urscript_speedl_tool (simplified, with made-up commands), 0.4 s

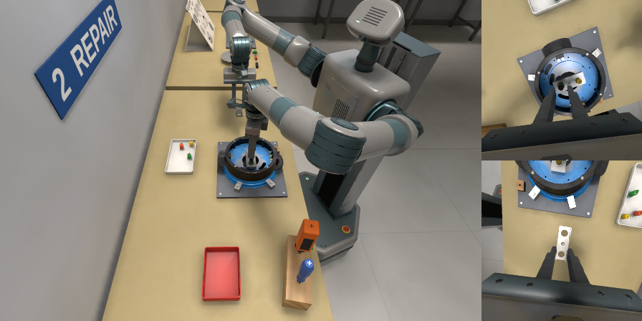R 14 702 973, 0 100 0, -100 0 -4, 28. L 65 712 698, 0 100 0, 17 0 99, 30. Base. Camera 839, 2 74 67, 100 -3 0

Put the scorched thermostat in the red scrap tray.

right: speedl(in_tool([0.003, 0.000, -0.002, 0.00, 0.00, 0.00]), a=5)
right: rq_move(255)
left: speedl(in_tool([-0.003, -0.003, 0.000, 0.00, 0.00, 0.00]), a=5)
left: rq_move(194)
set_base([0.000, 0.000, 0.000])
